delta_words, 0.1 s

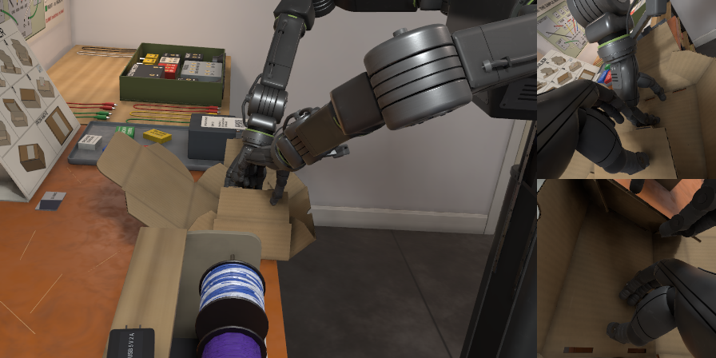R 13 544 1050, 7 98 16, -42 18 -89, 31, tips 13 18 105, 18 62 106, 4 61 105, -10 62 102, -23 63 92. L 35 467 966, -11 98 17, 54 20 -82, 46, tips 11 -9 104, 18 -67 105, 3 -68 105, -11 -68 102, -23 -70 92. Base. Camera 563, 4 42 91, 100 -9 0

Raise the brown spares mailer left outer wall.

R right 3 down 10 away 2 tipaway 1 tipright 1 open 6t500500500i502513501m500500501l500500500 L left 1 down 1 tipaway 0 close 16t503494500i500500500r500500500l500500500 B500500500
